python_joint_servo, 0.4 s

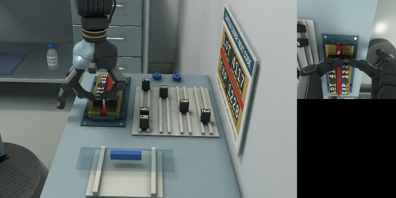R joints -49 57 -45 112 -117 -41 -75, 642 140 44, -1 -2 -100, -78 -63 2, 16, tips 0 -21 158, 30 94 176, 0 18 161, -30 94 176. Torso joints 628. Base. Camera 1296 -446 572, -54 66 -52, 77 64 2
arm.servo_j([-0.855, 0.995, -0.794, 1.958, -2.040, -0.721, -1.317])
arm.gripper.move(0.016)
arm.move_thumb(0.000, -0.021, 0.158)
arm.move_index(0.030, 0.094, 0.176)
arm.move_middle(0.000, 0.018, 0.161)
arm.move_ring(-0.030, 0.094, 0.176)
torso.move(0.628)
base.move(0.000, 0.000, 0.000)

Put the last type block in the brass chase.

arm.servo_j([-0.857, 0.993, -0.796, 1.958, -2.042, -0.722, -1.315])
arm.move_thumb(0.000, -0.022, 0.158)
